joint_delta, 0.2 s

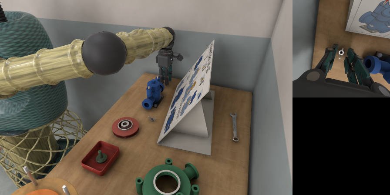R joints 106 3 75 89 107 77 -85, 674 250 36, 0 0 -100, -22 -98 0, 30. Torso joints 467. Camera 798 -665 569, -20 79 -58, 97 22 -4

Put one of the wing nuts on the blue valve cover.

R497500498501497497501500
